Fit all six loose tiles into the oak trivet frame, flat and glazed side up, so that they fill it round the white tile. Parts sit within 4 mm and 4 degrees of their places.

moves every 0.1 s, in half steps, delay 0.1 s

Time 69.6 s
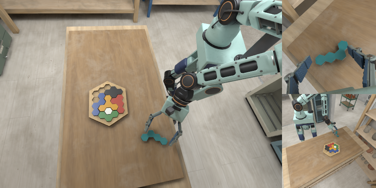C562 R540664283469576443412500548112e619545317

R500510500
hold
hold
R500500500500500500478
hold
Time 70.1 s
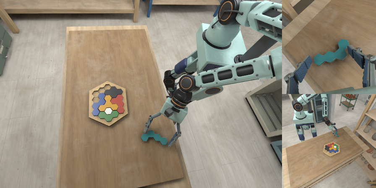C562 R540666283469576443412500548112e619547317

hold
hold
hold
hold
hold
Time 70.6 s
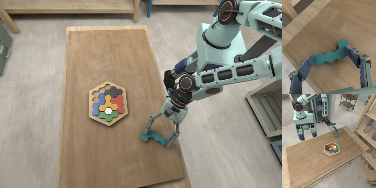C562 R540666283469576443412500548099e619547317

R500494500
R500486500e505488506
R500472500e507476512
R500464500e504466517
R500464500e496460521
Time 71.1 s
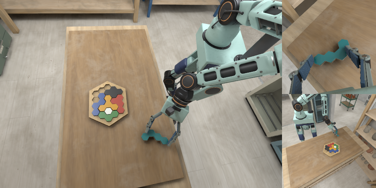C562 R540660283469576443412500548099e620542319

R500472500e491464520
R500484500
hold
R500500500
hold
R498498501
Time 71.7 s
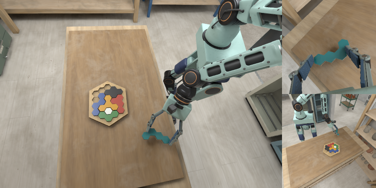C562 R540657283469576443412500548099e619537322

R492488506500498500500
R481480515500492500500
R458480534500480500500
R432482553500468500500
R420488563499462498500e379518500
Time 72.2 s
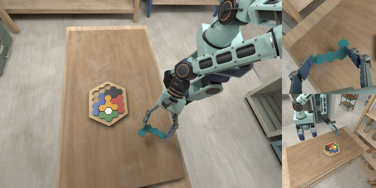C562 R531652290477576439406500535099e606535323

R418492567499462498500e376530503
R422494566499462498500e380536510
R422494566498464501500e386536521
R421498567498464501500e386544528
R419498566500464500500e390548536
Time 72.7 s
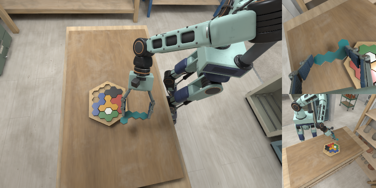C562 R511651306499576435400500502099e579542325

R421500564500464500500e394550545
R421500564498464501500e399552554
R421500564497464503500e404554563
R419502566498464501500e407560573
R421504564498464501500e412566582
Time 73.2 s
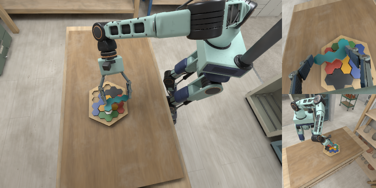C562 R487651326525576440407501463099e544561343

R422506563498466501500e418572592
R432510553497470503500
R444512543497476503500
R461514529498484504500
R474516516500490503500
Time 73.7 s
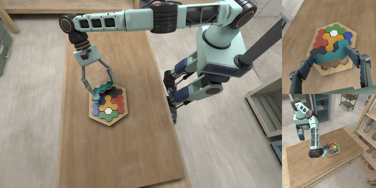C562 R471654339540575448420501440099e528577364

R485512504
R494506499498500501500
R499502498
hold
hold
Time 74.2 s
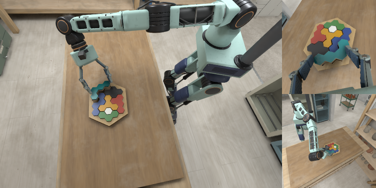C562 R469657341541576449422500438099e525583372

R502506499
R503512497501500502500
R503514497
R502508499
R502504499
hold
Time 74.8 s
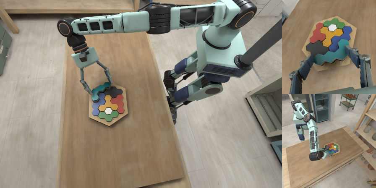C562 R469659340540576449422500438099e526583371

R500500500498498501500
hold
R500500500500500500500
hold
hold
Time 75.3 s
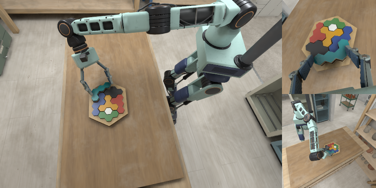C562 R469659340540576449422499437099e526584371

hold
hold
R500504500
R500508500
R500510500
R500510500
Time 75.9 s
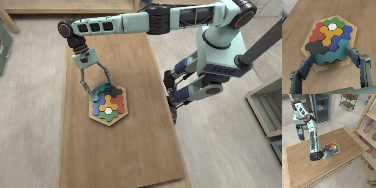C562 R469661340540576449422499437099e526585371

R501510502
R501510502
R500508500
R499508498
hold
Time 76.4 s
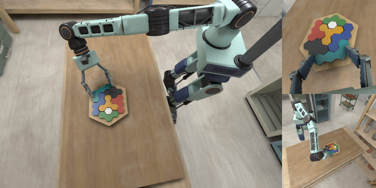C562 R469663340540576449422499437099e526586372

hold
R500502500500502500510
R500502500500500500508
R500502500500500500500
hold
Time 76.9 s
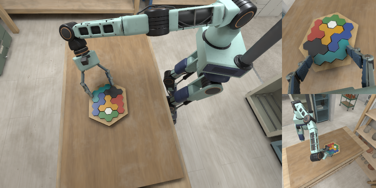C562 R469664340540576449422500438107e525587372

R500498500
R500490500
R500476500
R500456500
R500436500500500500531
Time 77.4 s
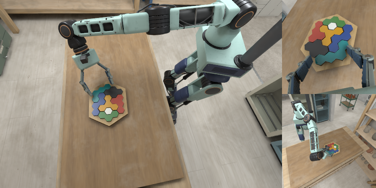C562 R469660340540576449422500438107e526584371

R500420500e507456487
R500412500e506450492
R500422500e505450503
R500436500e504454512
R501462502
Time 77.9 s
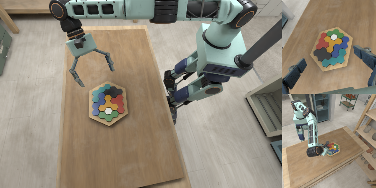C562 R469638340540576449422499438138e528569369

R501480502
hold
hold
hold
hold
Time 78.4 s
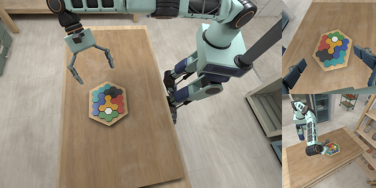C562 R469635340540576449422500438138e528567370

hold
hold
hold
hold
hold
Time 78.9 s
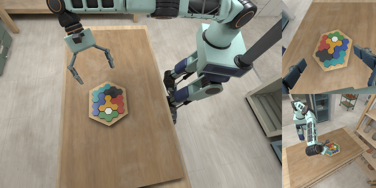C562 R469635340540576449422500438138e528567370

done
